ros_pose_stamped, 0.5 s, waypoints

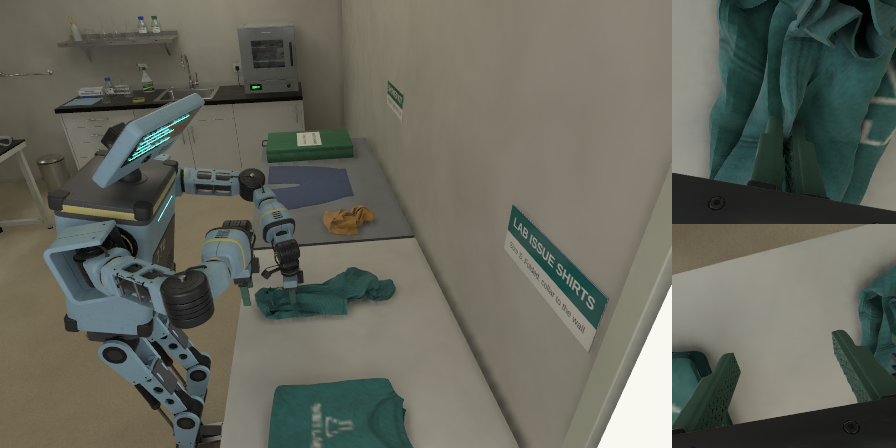R 357 -160 233, 1 -2 -100, -1 100 -2, 77. L 477 31 38, 1 -1 -100, 0 100 -1, 5. Base. Camera 554 -1188 1042, 6 86 -50, 100 -9 -3
right_pose: {position: {x: 0.3575, y: -0.1602, z: 0.2332}, orientation: {x: -0.004, y: 1.000, z: -0.010, w: 0.006}}
right_gripper: {position: 0.0770}
left_pose: {position: {x: 0.4766, y: 0.0309, z: 0.0376}, orientation: {x: 0.000, y: 1.000, z: -0.004, w: 0.005}}
left_gripper: {position: 0.0047}
base: {forward: 0.0000, left: 0.0000, turn_left: 0.000}

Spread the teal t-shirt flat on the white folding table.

right_pose: {position: {x: 0.3575, y: -0.1602, z: 0.2332}, orientation: {x: -0.005, y: 1.000, z: -0.011, w: 0.005}}
left_pose: {position: {x: 0.4762, y: 0.0322, z: 0.0622}, orientation: {x: -0.022, y: 1.000, z: -0.002, w: 0.002}}
left_gripper: {position: 0.0031}
base: {forward: -0.0001, left: 0.0000, turn_left: 0.000}
